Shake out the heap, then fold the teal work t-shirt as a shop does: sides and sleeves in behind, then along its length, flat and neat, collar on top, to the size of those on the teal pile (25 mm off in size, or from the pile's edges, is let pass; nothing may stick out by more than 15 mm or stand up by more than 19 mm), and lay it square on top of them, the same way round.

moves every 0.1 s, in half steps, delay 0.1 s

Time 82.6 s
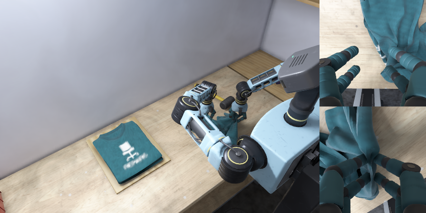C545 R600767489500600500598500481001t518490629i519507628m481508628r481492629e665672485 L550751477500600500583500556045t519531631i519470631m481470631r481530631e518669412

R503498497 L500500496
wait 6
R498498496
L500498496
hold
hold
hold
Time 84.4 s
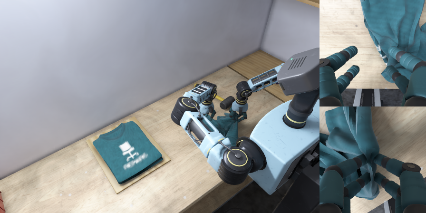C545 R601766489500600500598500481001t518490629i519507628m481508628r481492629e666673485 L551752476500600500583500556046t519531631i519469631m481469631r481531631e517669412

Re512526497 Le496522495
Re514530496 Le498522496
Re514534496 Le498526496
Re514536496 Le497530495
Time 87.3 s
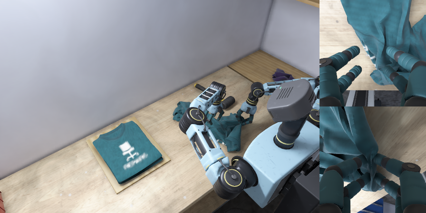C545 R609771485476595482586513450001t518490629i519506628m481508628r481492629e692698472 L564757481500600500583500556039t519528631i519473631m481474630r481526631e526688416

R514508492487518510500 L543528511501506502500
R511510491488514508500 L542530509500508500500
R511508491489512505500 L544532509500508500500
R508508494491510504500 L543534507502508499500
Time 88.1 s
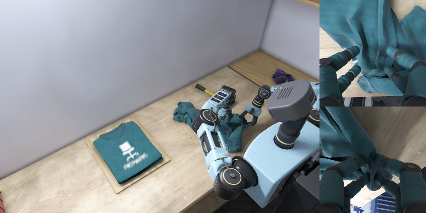C545 R612774483463589475574513434001t518490629i519506628m481508628r481492629e698700466 L579768485500600500587500549040t519528631i519472631m481472631r481529631e540696420

hold
R499498498498502501500 L503504497
Li500500499
hold
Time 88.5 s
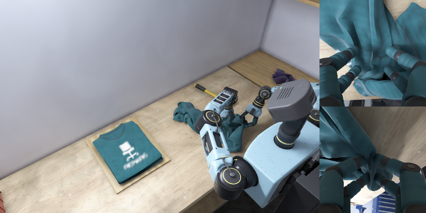C545 R612774483461588474573512432001t518490629i519506628m481508628r481491629e699700466 L581771485500600500588500548039t519528631i519472632m481472631r481528631e543698421

hold
R500498496 L503500497
R502498495 L505504497504502498500t500501500i500499500m500499500r500501500
R503498492 L512512497507504497500
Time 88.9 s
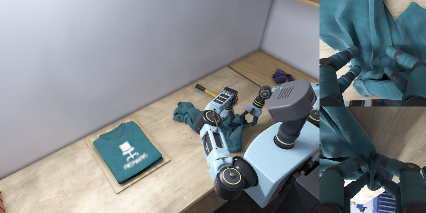C545 R612774483461588474572512432001t518490629i519506628m481508628r481491629e699700466 L582771485500600500588500548039t519528631i519472631m481472631r481528631e543698421

R503496492 L518518496511504495500m500498500r500502500
R502496490 L521522497513504494500i500499500
R504496489 L519524498513504494500t500502500i500498500
L516526497513506494500
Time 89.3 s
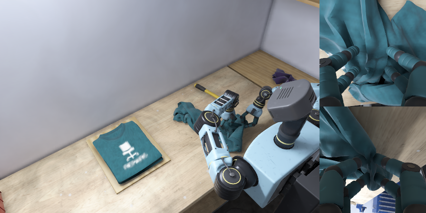C545 R613774482461588474572512432001t518490629i519506628m481508628r481491629e699700465 L584774486503600506589495546041t519529631i519471631m481471631r481529631e542699421

R505496491 L512526497513506494500
L506526495
R503496492 L502528495505502497500
R503498492 L500528496
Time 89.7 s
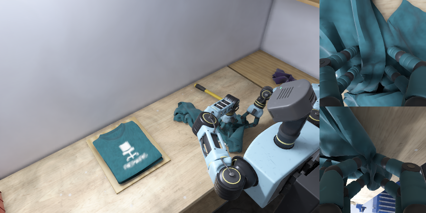C545 R614774481461588474572512432001t518490629i519506628m481508628r481491629e700701464 L586779486506599512590490543044t519530630i519470631m481471631r481529631e540700420

R503498492 L498530496
L499530498
R502498495 L498530496
L501524497
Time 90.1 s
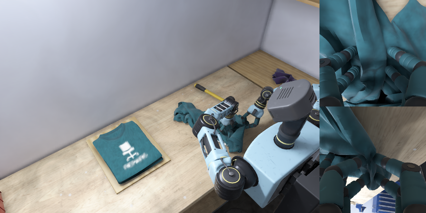C545 R614774481461588474572512432001t518489629i519506628m481508628r481491629e701701463 L586784486506599512590489542044t519530630i519470631m481471631r481530631e540703420

R500498496 L500516496
R500498496 Lm500499501
L501510497i500500501
hold
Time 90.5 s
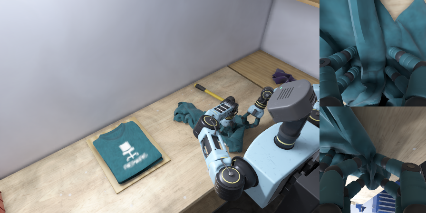C545 R614773480461588474572512432001t518489629i519506628m481508628r481491629e701701463 L586786485505599512590490542044t519530631i519470631m481471630r481530631e541705420

L501508497i500499501m500498502
hold
Lm500497502
Lt500499500i500502500m500500501r500498500
Lt500496500i500508499m500506500r500493500
Lt500493499i500511497m500510498r500489498
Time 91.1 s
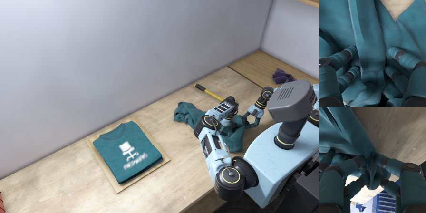C545 R614774480461588474572512432001t518489629i519506628m481508628r481491629e701701463 L586786486505599512590491542042t519530631i519471631m481471630r481529631e542705420

Li500509498m500509499r500491499
Lt500494499i500508498m500509499r500492498
Lt500497500i500504500m500504501r500497500
L502506499t500496500i500506499m500506500r500494499
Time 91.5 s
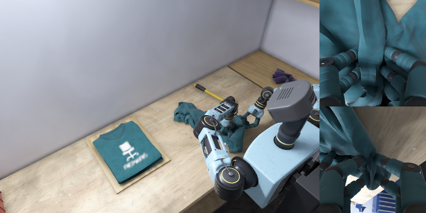C545 R614773480461588474572512432001t518490629i519506628m481508628r481491629e701701463 L586786485505599512590490542026t519523630i519480629m481480629r481520629e541705420

Li500504500m500504500r500496500
L501508497t500495499i500507499m500507499r500493498
Lt500493499i500510498m500511498r500490497
Lt500490497i500515495m500515495r500485494
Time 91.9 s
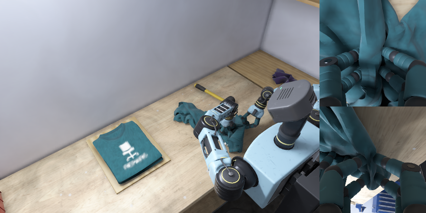C545 R614773480461588474572512432001t518490629i519506628m481508628r481491629e701701463 L586786485505599512590490542017t519518629i519485629m481484628r481517629e541705420

L502508499t500489496i500516493m500517494r500482493
Lt500488496i500518492m500518493r500480492
Lt500491497i500514494m500514495r500483493
Lt500487495i500520490m500520490r500477489
L501506497t500485493i500523487m500523487r500474486
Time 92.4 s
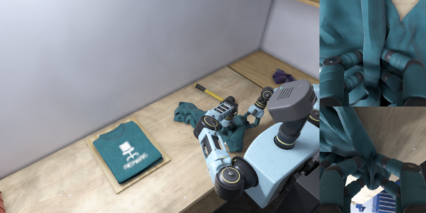C545 R614773480461588474572512432001t518489629i519506628m481508628r481491629e701701463 L586787486506599512590489542003t519511628i519493627m481491627r481511628e541706420

L501508497t500484492i500524485m500525486r500472484
Lt500483492i500525485
Lm500526485r500472483
hold
L501508497i500525484r500472483
L501510497
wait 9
L501508497
L501506497
R500496500501500497500 L499502498500498500500
R499492498 L498494496500494500500
R497488499503500497500 L498486496500492500500
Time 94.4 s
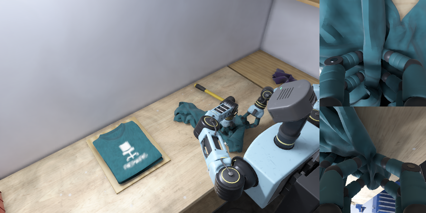C545 R614773480461589474572512432001t518490629i519506628m481508628r481491629e701701463 L586787486506599512590490543001t519511628i519493628m481492627r481510628e542706420

R497484499503500497500 L495474494500488500500t500483491
R496480500504502494500 L492462493497486499500i500526484r500471483
R493474499503502492500 L489450490497482499500m500526484
R491470500505502491500 L486444489497480499500
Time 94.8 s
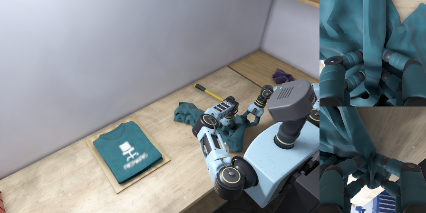C545 R614771481463590476572511432001t518490629i519506628m481508628r481492629e701700463 L586782485505599512587490549001t519511628i519493628m481492628r481510629e540703420

R489466501505500491500 L483438486496478500500t500482491
R490462502507500490500 L482436484495476498500r500471482
R488458503507502492500 L476436480497470499500
R487456501510506493500 L472436478500462500500m500527483
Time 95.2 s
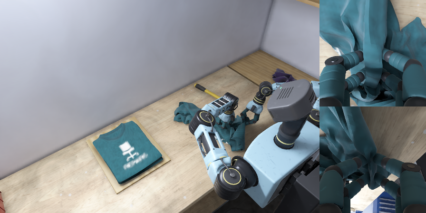C545 R612765482468592479573509432001t518490629i519506628m481508628r481492629e700699465 L583772483504599510579490560001t519511628i519493628m481492628r481510629e536697420

R486454502511506495500 L465438472503458501500
R483454501511508495500 L459440468503456501500
R482452504511506495500 L453444464503456501500
R482450504511508495500 L450444463503456501500
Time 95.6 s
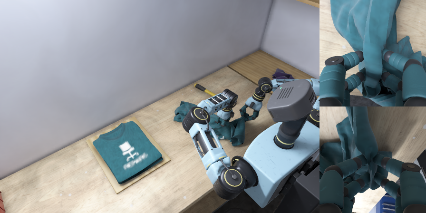C545 R610758483470594485571511430001t518490629i519506628m481508628r481491629e698698466 L577762479501599513563489577001t518511628i519493628m481492628r481510629e529688417

R480448505511506495500 L447446461501456502500
R479446503512506497500 L445444457501456502500
R479446503512506497500 L442444456501456502500
R478444504512508497500 L442444454503456501500
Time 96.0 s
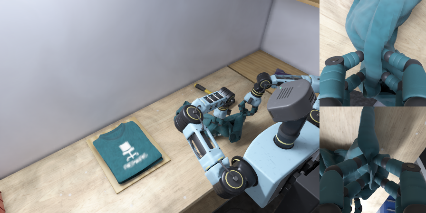C545 R607749484473596492568514428000t518490629i519506628m481508628r481491629e696696468 L568753473498599514542488590001t518511628i519494628m481492628r481510629e521680411

R478444504511508495500e473472519 L442444456503456503500
R476442505511508495500 L443442458503456503500
R478440506512506497500 L446440459503456503500i500526483
R478438506514506496500 L449436462503456501500
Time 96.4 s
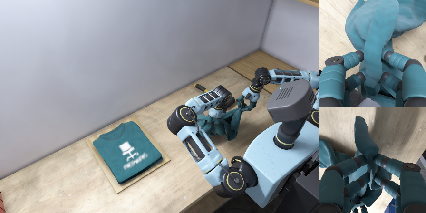C545 R603740485475597500566517426001t518489629i519506628m481508628r481491629e692692471 L559744467493599515518486597001t518511628i519494628m481492628r481510629e513672404

R480436505515508500500 L452434463507462501500
R480436505517508503500 L454432466512468501500
R481434507518508505500 L453430469517474503500
R481432507518508505500 L453428469519474502500
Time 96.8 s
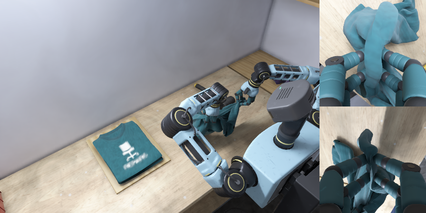C545 R600730487475596509563523426001t518489629i519506628m481508628r481491629e689688474 L551733462490598519497481598001t518511628i519494628m481492628r481510629e508666395

R479430507518508505500 L452426472520476504500
R479428507519508507500m500473483 L452426472520476504500
R480426509519508507500e481466502 L451424474520476504500
R482424508519510507500 L451422474519474502500
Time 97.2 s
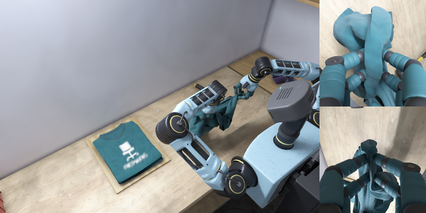C545 R595718488472594519559533426001t518489629i519506628m481507628r481491629e686684475 L544721458485595529485469594001t518511628i519494628m481492628r481510629e503660384

R483420510518510505500 L449420475519474502500
R483420510520510504500 L447418476517474503500
R483418512520508504500 L446416478518474505500
R483418512520510504500 L447416480518474505500
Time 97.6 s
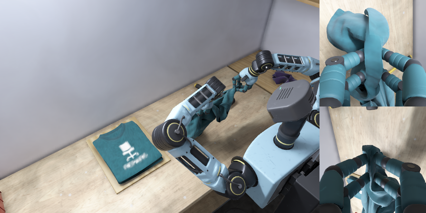C545 R591705490470591530554542427001t518489629i519507628m481507628r481491629e682678475 L536707455481591537472458586001t518511629i519494628m481492628r481510629e501657375

R486418513518510505500 L450418481518474505500e500482452
R485422511518510505500 L454420481518476505500e502482457
R488428512515508504500 L458426484515478504500e504484465
R492436510515506504500r500529481 L460434485513480505500e502488471
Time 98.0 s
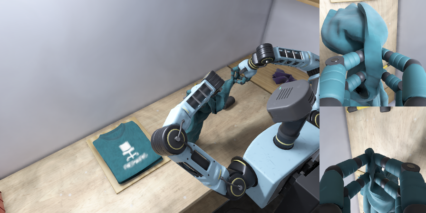C545 R587692491468586540549551429000t518490629i519506628m481507628r481491629e677672475 L529694453474586544461449577001t518511629i519494628m481492628r481510629e501654367

R494448511512506503500 L466446487511484504500e503492479
R499458512510506502500 L471458489508486503500
R502470510507506501500 L476470491505490502500
R507480510 L481480491503492503500
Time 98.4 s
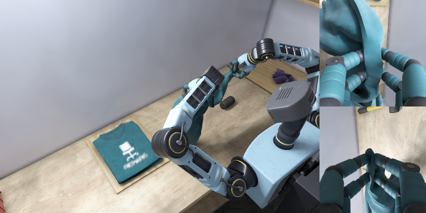C545 R585684492467583545547556431000t518490629i519506628m481507628r481491629e673667475 L526685453470583548456444570001t518511629i519494628m481492628r481510629e501652363

L483488492
hold
R512498508
hold
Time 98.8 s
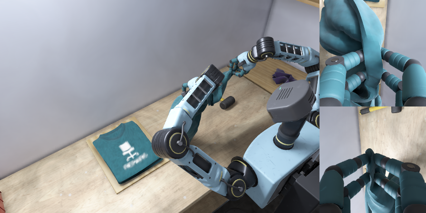C545 R584682493467582546546557432000t518490629i519506628m481507628r481491629e672666474 L525683453469582548455443568001t518511629i519494628m481492628r481510629e502652362

hold
hold
hold
hold
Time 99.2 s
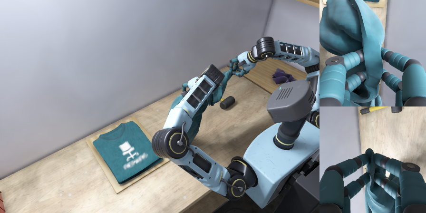C545 R584682493467582546546557432000t518490629i519506628m481507628r481491629e672666474 L525683453469582548455443568001t518511629i519494628m481492628r481510629e502652362

hold
hold
hold
hold
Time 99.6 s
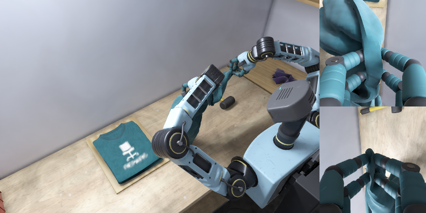C545 R584682493467582546546557432000t518490629i519506628m481507628r481491629e672666474 L525683453469582548455443568001t518511629i519494628m481492628r481510629e502652362

hold
hold
hold
hold
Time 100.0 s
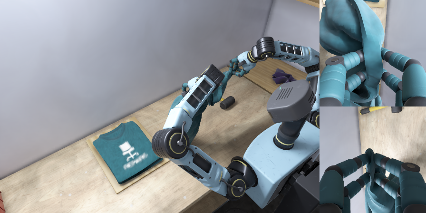C545 R584682493467582546546557432000t518490629i519506628m481507628r481491629e672666474 L525683453469582548455443568001t518511629i519494628m481492628r481510629e502652362

hold
hold
hold
hold
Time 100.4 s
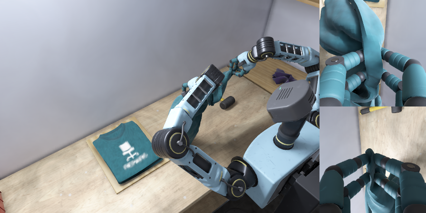C545 R584682493467582546546557432000t518490629i519506628m481507628r481491629e672666474 L525683453469582548455443568001t518511629i519494628m481492628r481510629e502652362

hold
hold
hold
hold
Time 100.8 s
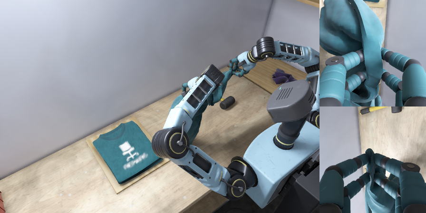C545 R584682493467582546546557432000t518490629i519506628m481507628r481491629e672666474 L525683453469582548455443568001t518511629i519494628m481492628r481510629e502652362

hold
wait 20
Lt501484492i500523486m500524485r500474484
Lt501488495i500516491m500517491r500480490
Lt501491497i500512494m500513494r500485493
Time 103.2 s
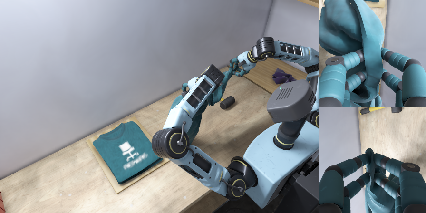C545 R584682493467582546546557432000t518490629i519506628m481507628r481491629e672666474 L525683453469582548455443568001t518511629i519494628m481492628r481510629e502652362

Lt500495498i500508496m500509496r500489495
R499500498502500499500 Lt500496500i500506498m500507498r500491497
Lt500497499i500505498m500505498r500493497
Lt500498500i500504499m500504499r500494498
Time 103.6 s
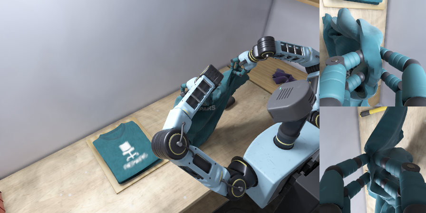C545 R586682494468582547546557431000t518490629i519506628m481507628r481491629e673666474 L523683452468582548454443568001t519510629i519494628m481492629r481509629e501652362

L503498497i500504499
Li500503499m500504499r500495498
Lm500504499r500495499
R500498496 Li500503499m500503499r500496499
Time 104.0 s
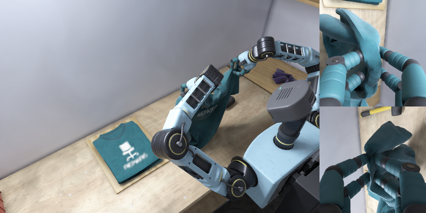C545 R586682494468582547546557432000t518490629i519506628m481507628r481491629e673666474 L523683452468582547454443568001t519511630i519493629m481492629r481509629e501652362

Lt500498500
hold
hold
hold
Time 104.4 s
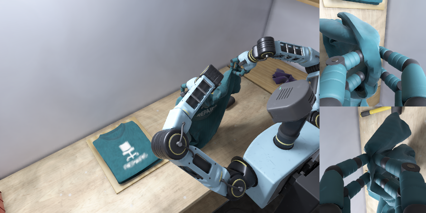C545 R585682494468582547546557432000t518490629i519506628m481507628r481491629e673666474 L523683452468582547454443568002t519511630i519493629m481491629r481510630e501652362

Lm500504499
hold
hold
hold
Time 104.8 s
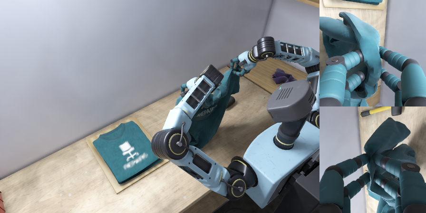C545 R585682494468582547546557432000t518490629i519506628m481507628r481491629e673666474 L523683452468582547454443568002t519510630i519493629m481492630r481510630e501652362

hold
R502496499 L501496497
R503492501 L499492498t500492497i500511495m500512495r500487494
R504486505503500501500 L495484498503500501500t500485492i500522487m500522487r500476486
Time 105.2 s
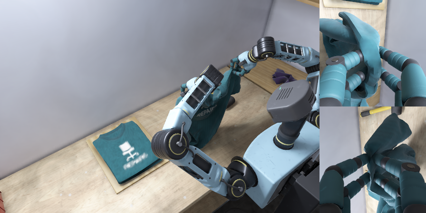C545 R585682494468582547546557432000t518490629i519506628m481507628r481491629e673666474 L523683452468582547454443568002t519510630i519493629m481492630r481510630e501652362

R505480506503500503500 L490478498503500503500t500479488i500530480m500530480r500468479
R508476507506500504500 L487472495505500502500
R508474507 L487472495505500502500m500530480
R509474509506500504500 L487470495505500502500
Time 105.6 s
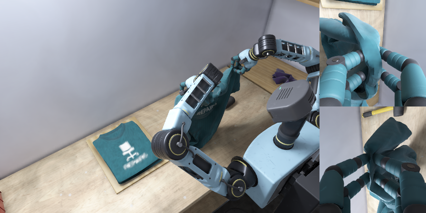C545 R586679495467581549545559433000t518490629i519506628m481507628r481491629e673666474 L522680452467581549455441567000t519509629i519494629m481493629r481509630e501652361

R507474510 L488472497504500505500
R506480508 L490476498
R504484505503500501500 L493482499
R503492501503500501500 L497490497
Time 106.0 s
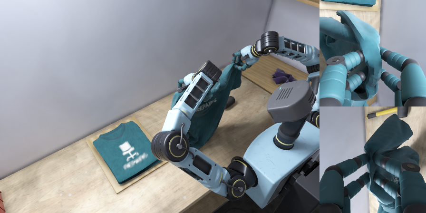C545 R587675497466579551544561434000t518490629i519506628m481507628r481491629e674666474 L519675452466579551456439566000t519509629i519494629m481493629r481509630e501652360

Re503494497
hold
hold
hold
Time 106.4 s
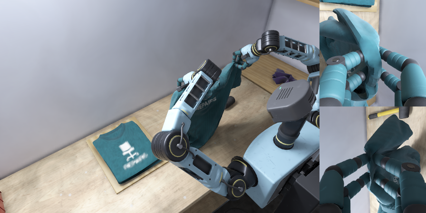C545 R587674498466579551544562435000t518490629i519506628m481507628r481491629e674665473 L519674452466579551456439566000t519509629i519494629m481493629r481509630e501651360

hold
R501496497 L501498497
R501490497e497492499 L501490497e501492497
R501476497e498478501 L501476497e501478497
